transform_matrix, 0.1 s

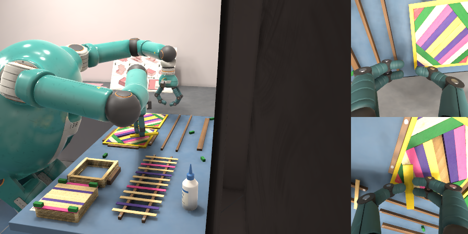R 396 -46 834, 2 -3 -100, -25 97 -3, 12, tips 0 -16 129, 12 13 130, -12 13 131. L 497 213 872, 0 0 -100, -93 36 0, 20, tips 0 20 130, 12 -18 131, -12 -18 131. Base. Camera 522 -1040 1272, 1 94 -34, 100 -1 0
right matrix: -0.968 -0.249 0.021 0.396 -0.249 0.968 -0.025 -0.046 -0.014 -0.030 -0.999 0.834; gripper: 0.012; thumb: 0.000 -0.016 0.129; index: 0.012 0.013 0.130; middle: -0.012 0.013 0.131
left matrix: -0.360 -0.933 0.002 0.497 -0.933 0.360 -0.001 0.213 0.000 -0.002 -1.000 0.872; gripper: 0.020; thumb: 0.000 0.020 0.130; index: 0.012 -0.018 0.131; middle: -0.012 -0.018 0.131
base: 0.000 0.000 0.000

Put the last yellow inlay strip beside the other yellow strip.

right matrix: -0.898 -0.440 0.019 0.357 -0.441 0.898 -0.014 -0.011 -0.011 -0.021 -1.000 0.831; gripper: 0.000; thumb: 0.000 -0.012 0.127; index: 0.012 0.011 0.129; middle: -0.012 0.010 0.129
left matrix: -0.360 -0.933 0.002 0.497 -0.933 0.360 -0.002 0.213 0.001 -0.003 -1.000 0.873; gripper: 0.021; thumb: 0.000 0.019 0.130; index: 0.012 -0.017 0.131
